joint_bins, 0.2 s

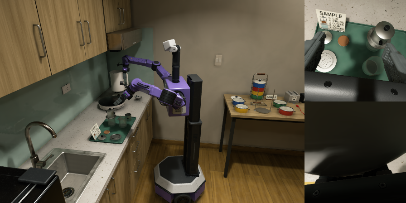R joints 141 63 42 60 73 112 -41, 528 -590 1054, 13 0 -99, -12 -99 -2, 34. L joints 148 58 54 129 60 68 41, 523 172 1092, 74 -14 -66, -23 -97 -5, 94. Torso joints 683. Base. Camera 324 1631 1705, -4 -92 -39, -100 5 -2

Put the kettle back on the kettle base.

121 134 127 133 132 114 136 65 129 128 127 128 128 128 128 255 128 128 128 128
